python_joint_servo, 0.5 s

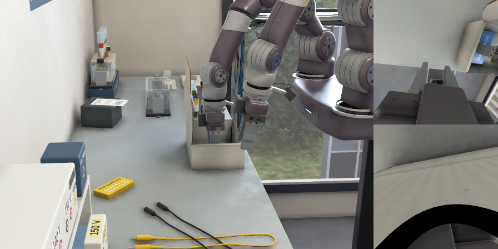R joints -33 40 19 90 10 28 25, 419 63 23, 0 10 -100, -2 -100 -10, 59. L joints 18 6 23 121 24 26 -41, 366 248 123, 14 -14 -98, -2 -99 14, 36. Torso joints 662. Base. Camera 613 1461 575, -8 -95 -32, -100 8 0
right.servo_j([-0.571, 0.693, 0.333, 1.572, 0.172, 0.496, 0.442])
right.gripper.move(0.059)
left.servo_j([0.318, 0.111, 0.409, 2.120, 0.427, 0.445, -0.714])
left.gripper.move(0.036)
torso.move(0.662)
base.move(0.000, 0.000, 0.000)

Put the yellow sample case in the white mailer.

right.servo_j([-0.549, 0.542, 0.286, 1.637, 0.154, 0.628, 0.429])
right.gripper.move(0.065)
left.servo_j([0.350, 0.389, 0.275, 1.852, 0.227, 0.508, 0.000])
left.gripper.move(0.074)
